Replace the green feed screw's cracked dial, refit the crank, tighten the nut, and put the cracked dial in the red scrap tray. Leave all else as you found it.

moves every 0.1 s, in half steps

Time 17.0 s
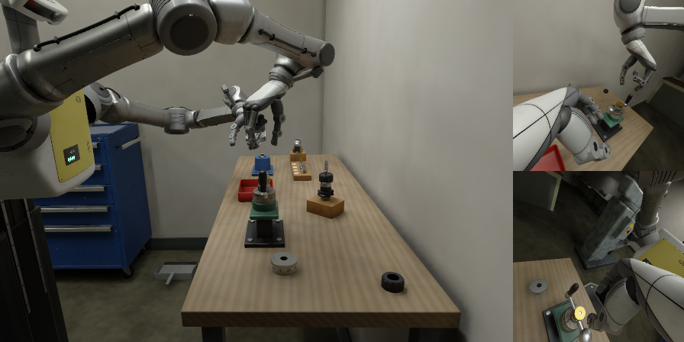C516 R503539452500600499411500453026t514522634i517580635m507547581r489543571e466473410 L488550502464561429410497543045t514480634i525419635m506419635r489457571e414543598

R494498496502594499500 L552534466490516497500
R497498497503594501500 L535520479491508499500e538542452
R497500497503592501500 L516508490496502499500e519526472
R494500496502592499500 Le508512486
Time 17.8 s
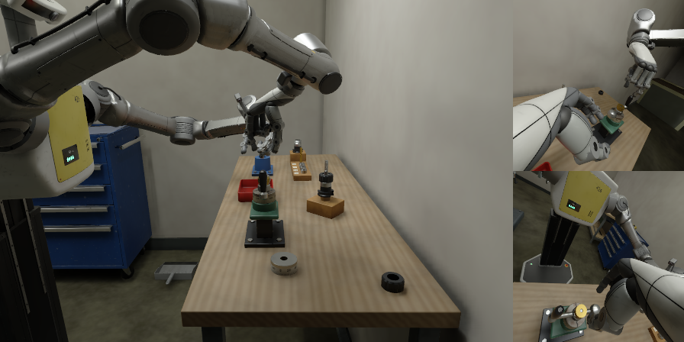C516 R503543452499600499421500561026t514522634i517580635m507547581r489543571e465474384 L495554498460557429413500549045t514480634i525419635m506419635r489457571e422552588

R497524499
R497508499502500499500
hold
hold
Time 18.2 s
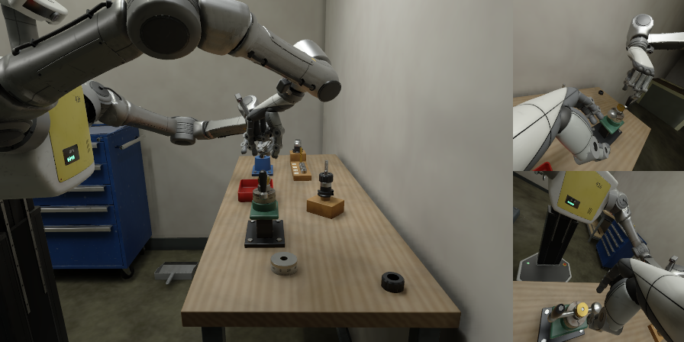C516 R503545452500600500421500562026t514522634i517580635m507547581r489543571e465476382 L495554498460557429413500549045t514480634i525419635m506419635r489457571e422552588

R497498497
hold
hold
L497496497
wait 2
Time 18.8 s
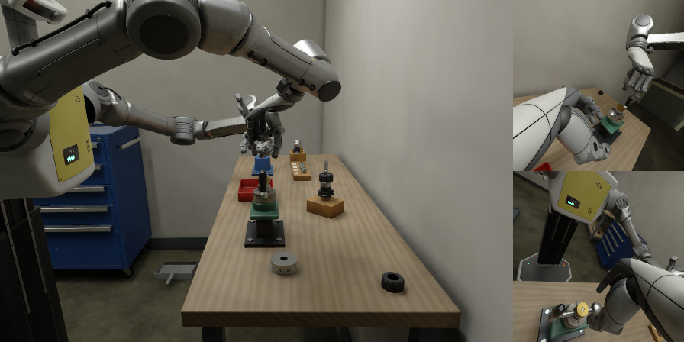C516 R503545452500600500421500562026t514522634i517580635m507547581r489543571e465476382 L495554498460557429413500549045t514480634i525419635m506419635r489457571e422552588

hold
R497502499500514500500
R497504499500528500500
R497508497500546500500
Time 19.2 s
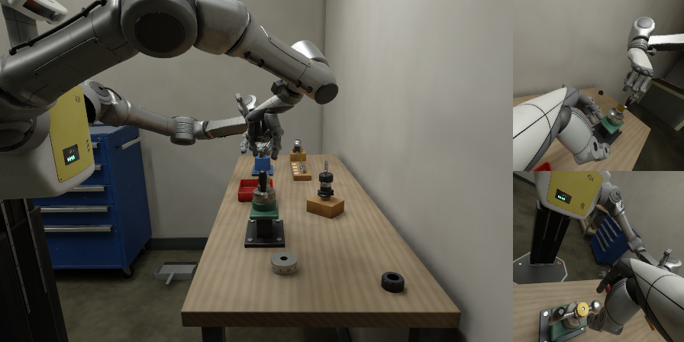C516 R503546452499600500431500572026t514522634i517580635m507547581r489543571e464475380 L495554498460557429413500549045t514480634i525419635m506419635r489457571e422552588

R495512498500562500500
R493516498502574499500
R494520500501584497500
R496520499501586497500e467466463
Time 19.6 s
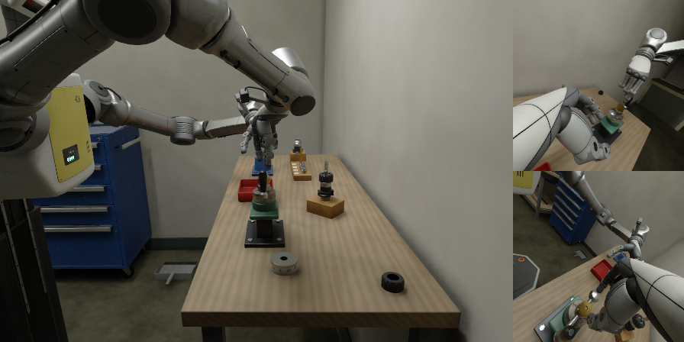C516 R502550452500600499481500598026t514522634i517580635m507547581r489543571e458471368 L495554498460557429413500549045t514480634i525419635m506419635r489457571e422552588

R496518499502584499500
R496516499502574499500
R496518499499560498500
R496526501499538498500
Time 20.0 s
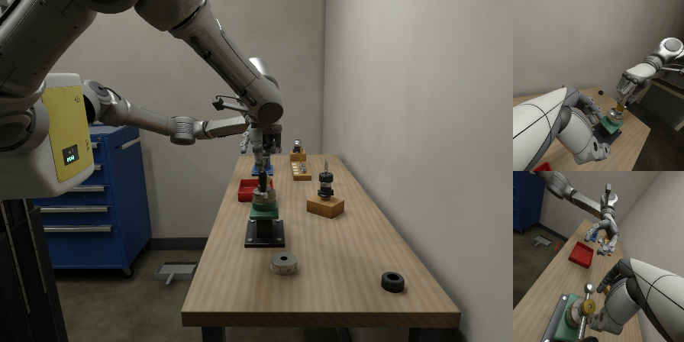C516 R502554452499600500526500596026t514522634i517580635m507547581r489543571e452462366 L495554498460557429413500549045t514480634i525419635m506419635r489457571e422552588

R496534501499518498500i500499500
R497536499500506500500t501504500i500496500
R499530496
R497516497i500496500
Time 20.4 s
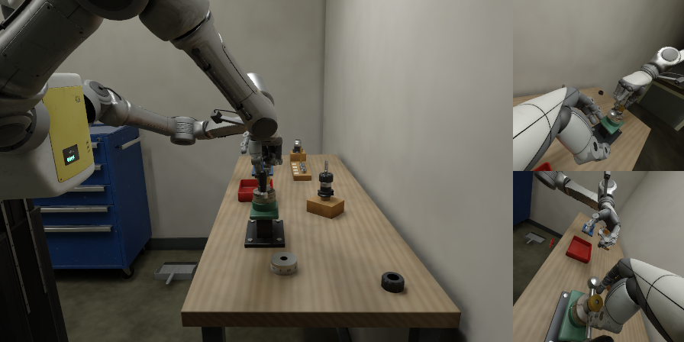C516 R502562452499600500534501594021t514525634i517577635m507547580r489543571e454464368 L495554498460557429413500549045t514480634i525419635m506419635r489457571e422552588

Rt500503500i499496500
Ri499496500
Rt500503500i499496500
R500498500t500503500i500495500
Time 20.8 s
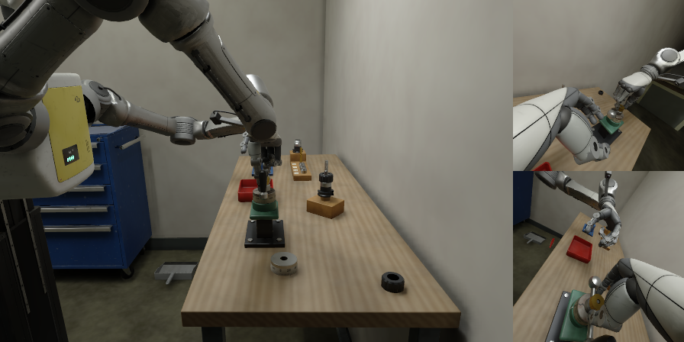C516 R502562452499600500534500594016t515528634i516573635m507547580r489543571e454465368 L495554498460557429413500549045t514480634i525419635m506419635r489457571e422552588

Ri500495500
Rt500503501i500494500
Rt500502500i501496499
Rt501509498i502490497m500500497r500501498
R497500497500488500500t501515495i502484495r500500497
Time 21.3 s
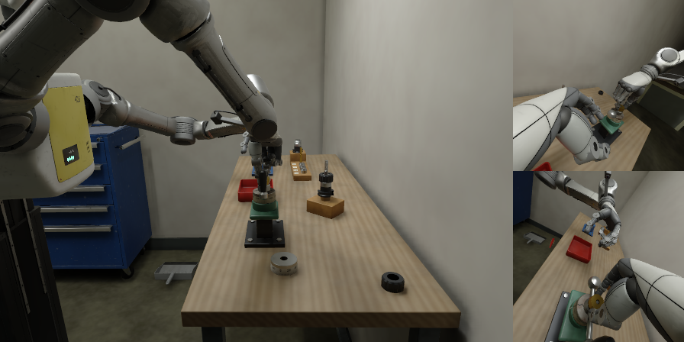C516 R502562453499600500533500594013t515529634i517570635m507547579r489544570e455465368 L495554498460557429413500549045t514480634i525419635m506419635r489457571e422552588

R497498497502474499500t501516495i502484495m500500496r500500497
R499498496502468499500t502517496i503482495m500500497r500500497
R499498496500468500500t501517496m500500497r500500497
R497496499500468500500t501516496m500500497r500500497
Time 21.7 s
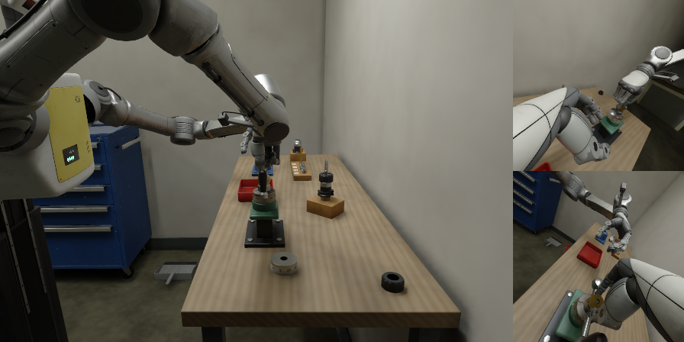C516 R502562452500600500511500599012t515531634i517570636m507547575r489544566e457470365 L495554498460557429413500549045t514480634i525419635m506419635r489457571e422552588

R497498499500466500500t501516496m500500497r500501497
R499498498500454500500t501516495i502482494m500500497r500501497
R499498498500438500500t501516495m500500497r500501497
R499498498500416500500t501516495m500500497r500501497
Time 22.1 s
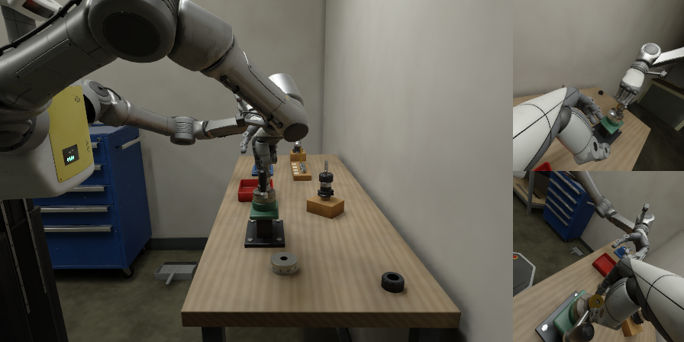C516 R502562452500600500471500596012t515530634i516570636m507547571r489545562e461477367 L495554498460557429413500549045t514480634i525419635m506419635r489457571e422552588

R500498500500398500500t501516495m500500497
R500498500500390500500t501516495m500501498r500501498
R498496501498388501500t501516495m500501498r500501499
R498498501497388499500t501516496m500501499e529524615
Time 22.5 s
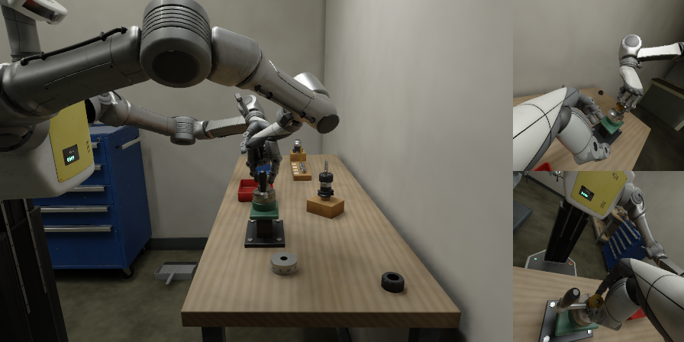C516 R502562452500600501411499545012t515530634i516570636m507548568r489546560e469486383 L495554498460557429413500549045t514480634i525419635m506419635r489457571e422552588

R498498501497388499500t501516496
R498496501497388499500t501516496
R498496501497388499500t501516495
R496496501497388499500t501516495
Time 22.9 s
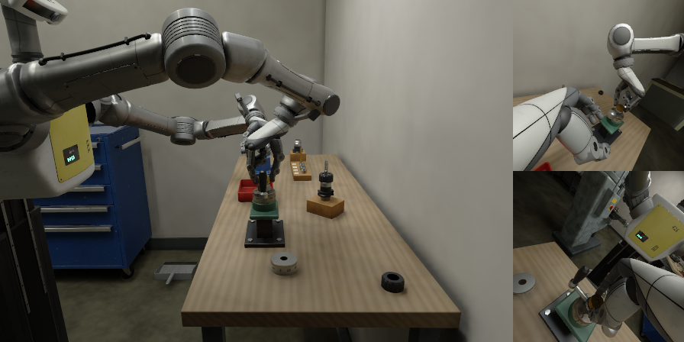C516 R502562452500600501403500475013t515530634i516570635m507548568r489546560e471488403 L495554498460557429413500549045t514480634i525419635m506419635r489457571e422552588

R496496501497386499500t501516495e490472572
R496498501497388499500t501516496
R496496501497388499500t501516496
R496496501499386498500t501516496
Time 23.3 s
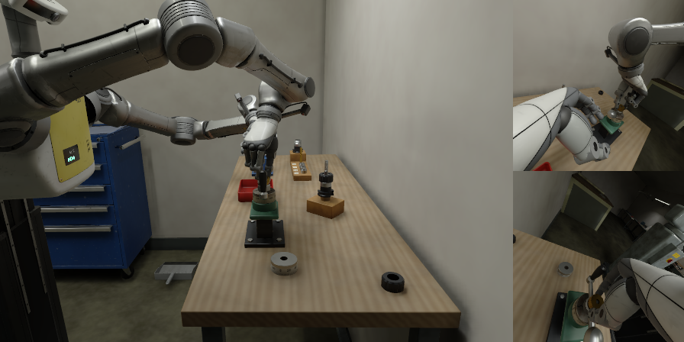C516 R502562452499600500453500412013t515530634i516570635m507548568r489546560e468480412 L495554498460557429413500549045t514480634i525419635m506419635r489457571e422552588

R496496499499386498500t501517496e479446501
R496496499499386498500t501516496
R496496499499388498500t501517495
R496496499502388499500t501516495
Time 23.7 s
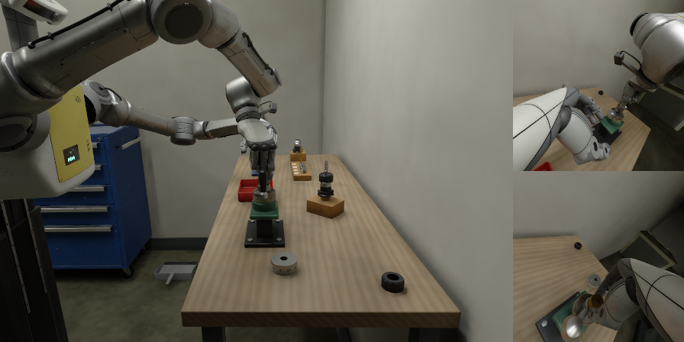C516 R502562452500600500543500410013t515530634i516570635m507548568r489546560e464468408 L495554498460557429413500549045t514480634i525419635m506419635r489457571e422552588

R495496498502386499500t501516495e481460441
R495496498502386499500t501516495
R495496498502388499500t501517496
R495498498502388499500t501516496
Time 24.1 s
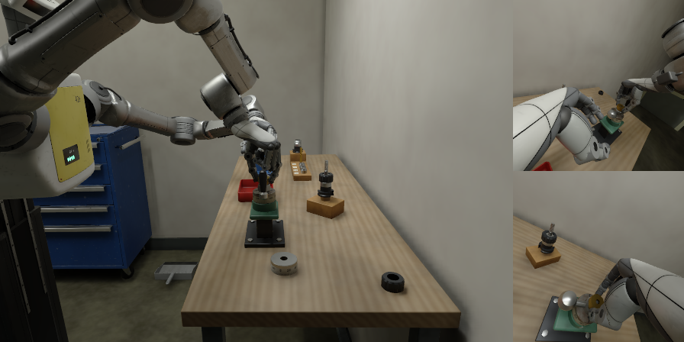C516 R502562453499600499596501471013t515530634i516570635m507548568r489546560e460462393 L495554498460557429413500549045t514480634i525419635m506419635r489457571e422552588

R495498498502388499500t501516496e482506398
R495498498502388499500t501517495
R494498496503392501500t501513496i502486496e482522411
R494498496503412501500t500505499i501494499
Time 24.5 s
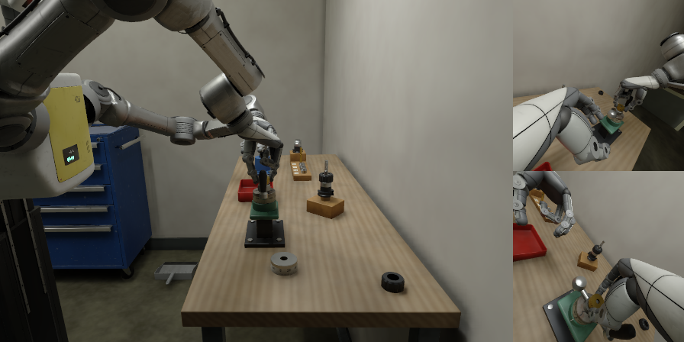C516 R502562453499600498588502548013t515531634i516570636m507548568r489546560e456464373 L495554498460557429413500549045t514480634i525419635m506419635r489457571e422552588

R497498497504438501500t500499500i500499500e494530449
R497498497504484501500t500499500i500500499
R497498497504528499500t500499500
R496498499502568499500t500499500i500500499e512486545
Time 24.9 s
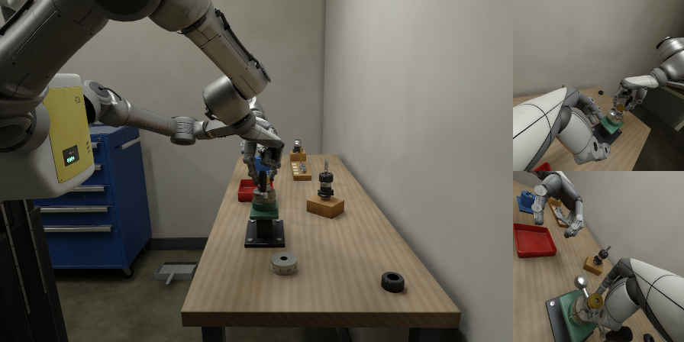C516 R502562452500600500587501549015t515529634i516573635m507548568r489546560e455464370 L495554498460557429413500549045t514480634i525419635m506419635r489457571e422553588

R496496501500594500500t499497500i500501500
R498498501500608500500t499495500i500505500m500499503r500499503
R498498501499612498500i500506500m500499506r500499506
R496498501497612499500i500503500m500500506r500499506e521500611
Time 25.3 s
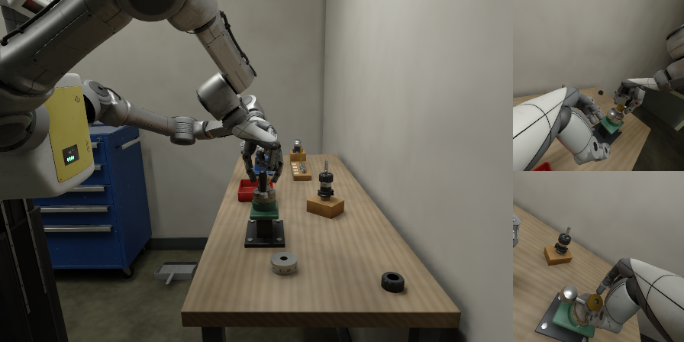C516 R502561452499600501596501473022t514524634i516578635m507547572r489545564e459462386 L495554498460557429413500549045t514480634i525419635m506419635r489457571e422552588

R496498499497612499500m500500507r500499506
R496498499498612501500m500500506r500499505
R496500499498612501500m500500502r500499504
R497500499498612501500m500500502
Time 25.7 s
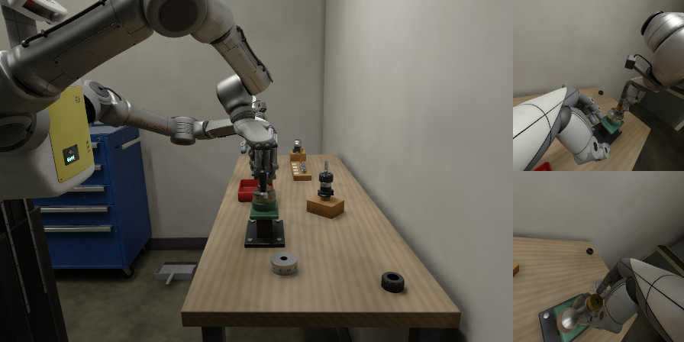C516 R502561452500600501554501416023t514524634i516578635m507547578r489544570e463466404 L495554498460557429413500549045t514480634i525419635m506419635r489457571e422552588

R497500499498612501500m500500502e516542562
R497500499500612500500
R496498499500612500500
R497500497500612500500e521558511
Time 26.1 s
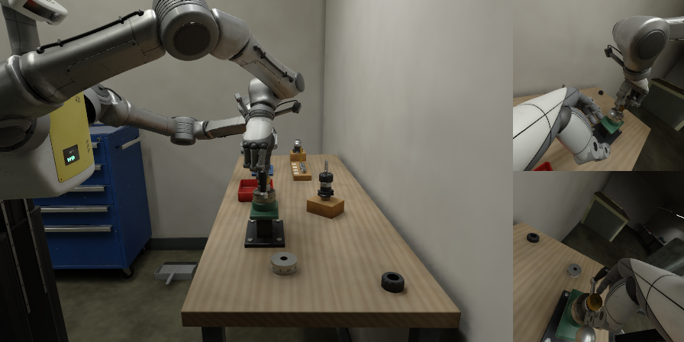C516 R502561453500600500464500407022t514524634i516578635m507547580r489544571e467475413 L495554498460557429413500549045t514480634i525419635m506419635r489457571e422552588

R499500496500612500500
R499500498500612500500
R499500496502612499500
R499500496502612499500
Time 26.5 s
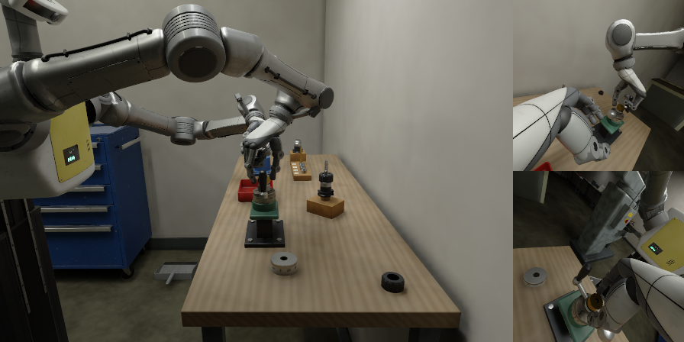C516 R502561453500600499407500463022t514524634i516578635m507547580r489544571e470485408 L495554498460557429413500549045t514480634i525419635m506419635r489457571e422552588

R497500497503612501500
R497498497503612501500
R497498497502612499500
R497498497502612499500
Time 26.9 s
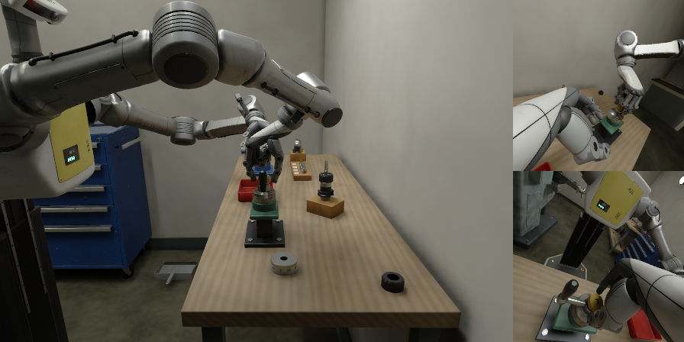C516 R502562452500600499406500534022t514524634i516578635m507547580r489544571e470487390 L495554498460557429413500549045t514480634i525419635m506419635r489457571e422552588

R497498497504612499500e474480399
R499498496504614499500
R497496499502614499500
R497498499502614499500t500504500i500496500 L497498499
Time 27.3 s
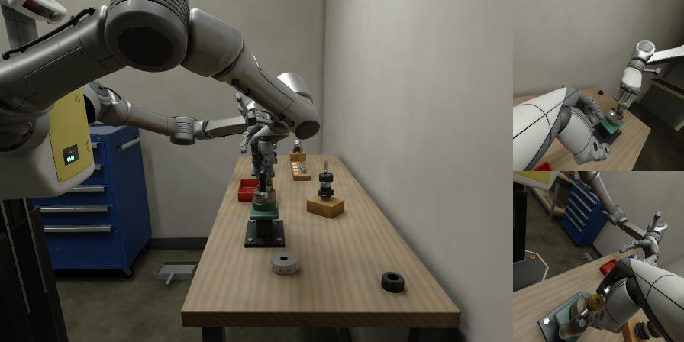C516 R502562452499600498472501596022t514524634i516578635m507547580r489544571e463480370 L495554498460557429413500549045t514480634i525419635m506419635r489457571e422552588

R497496499503610497500
R497496499503592497500t500504500i500495500
R497496499503568497500t500504500i500495500
R497496499501540497500i500495500
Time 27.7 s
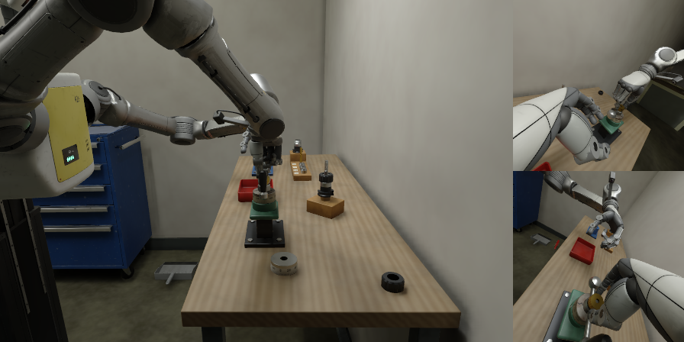C516 R502562452499600500531500595015t515529634i516573636m507547580r489544571e455468366 L495554498460557429413500549045t514480634i525419635m506419635r489457571e422552588

Rt500503500i501500500
Rt500501500i500497500
Rt500508498i501491498m500500499r500500499
R497498499t501514496i502484495m500500496r500500497
